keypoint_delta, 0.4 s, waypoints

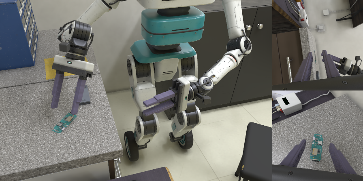R -243 523 618, -23 82 -53, -92 0 40, 70. L 37 546 642, -86 0 -50, 0 -100 0, 30. Camera 581, 0 59 81, 100 1 0

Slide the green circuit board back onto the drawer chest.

R510436527503502501502502499 L500500500500500500500500500
